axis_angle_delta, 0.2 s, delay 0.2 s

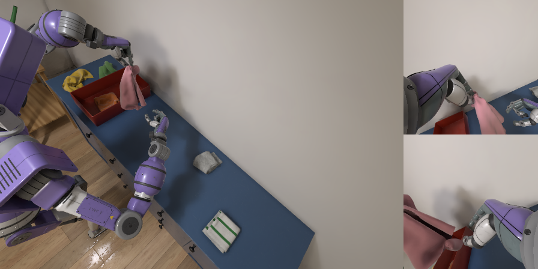R 539 -124 215, 4 98 -17, 100 -4 0, 16, tips 15 25 124, 15 69 125, 6 44 74, -10 40 66. L 536 -14 433, 17 -26 -95, -98 0 -17, 0, tips 10 -39 125, 17 -52 126, 6 -45 63, -10 -43 56. Base. Camera 180 -614 1000, 49 26 -83, 67 -73 16

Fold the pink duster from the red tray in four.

right position: 0.0 0.2 -0.3; rotation: 0.41 -0.46 0.79 2.4; gripper: 2.3; thumb: 0.0 -0.6 0.0; index: 0.0 0.6 0.0; middle: 0.0 0.0 0.0; ring: 0.0 0.0 0.0
left position: 0.0 0.0 0.1; rotation: 0.00 0.00 -1.00 6.0; thumb: 0.7 -2.5 -1.1; index: 0.5 2.4 -1.2; middle: 0.0 0.0 0.0; ring: 0.0 0.1 0.1
base: 0.0 0.0 0.0
